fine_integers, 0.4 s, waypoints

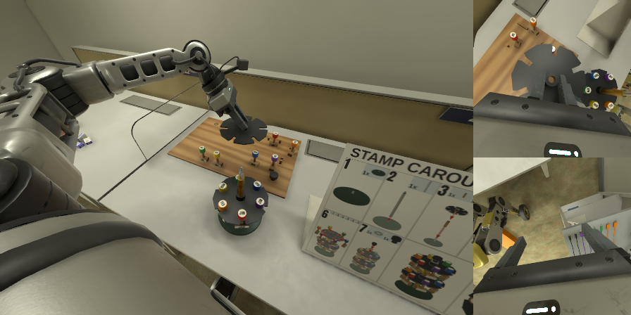R 57 -571 282, 0 0 -100, 0 -100 0, 110. L 480 246 215, 26 -50 -83, -89 -45 0, 24. Base. Head 31 45. Camera 110 43 481, 61 37 -70, 52 -85 0
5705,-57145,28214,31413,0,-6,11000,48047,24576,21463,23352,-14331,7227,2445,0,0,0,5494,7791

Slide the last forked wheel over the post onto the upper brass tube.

5707,-57157,28214,31417,0,-2,11000,37209,18755,27955,19812,-17868,6174,0,-3,0,0,5473,7791
